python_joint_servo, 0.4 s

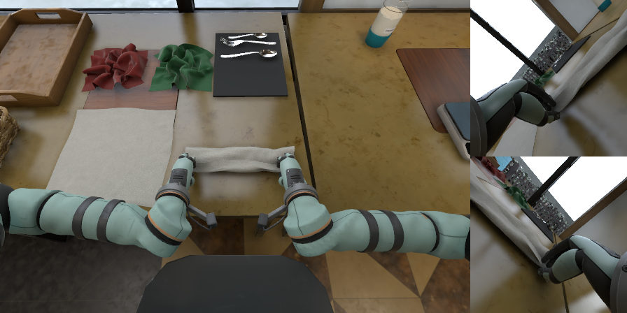R joints 36 45 -73 133 8 -110 122, 396 -115 20, 42 1 -91, 91 1 42, 10, tips 13 28 104, 18 51 105, 3 51 105. L joints 46 45 -84 133 17 -119 136, 396 109 20, 42 1 -91, -91 -1 -42, 9, tips 12 -29 104, 18 -50 105, 3 -51 105. Torso joints 193. Base. Head 0 52. Camera 162 0 543, 46 0 -89, 0 -100 0
right.servo_j([0.623, 0.784, -1.283, 2.324, 0.137, -1.916, 2.132])
right.gripper.move(0.010)
right.move_thumb(0.013, 0.028, 0.104)
right.move_index(0.018, 0.051, 0.105)
right.move_middle(0.003, 0.051, 0.105)
left.servo_j([0.811, 0.787, -1.465, 2.316, 0.294, -2.082, 2.377])
left.gripper.move(0.009)
left.move_thumb(0.012, -0.029, 0.104)
left.move_index(0.018, -0.050, 0.105)
left.move_middle(0.003, -0.051, 0.105)
torso.move(0.193)
base.move(0.000, 0.000, 0.000)
head.move(0.001, 0.899)

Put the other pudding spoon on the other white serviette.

right.servo_j([0.615, 0.782, -1.277, 2.335, 0.147, -1.925, 2.127])
right.gripper.move(0.014)
right.move_thumb(0.013, 0.026, 0.104)
right.move_index(0.018, 0.052, 0.105)
right.move_middle(0.004, 0.052, 0.105)
left.servo_j([0.803, 0.786, -1.458, 2.327, 0.307, -2.092, 2.373])
left.gripper.move(0.014)
left.move_thumb(0.013, -0.026, 0.104)
left.move_index(0.018, -0.052, 0.105)
left.move_middle(0.004, -0.053, 0.105)
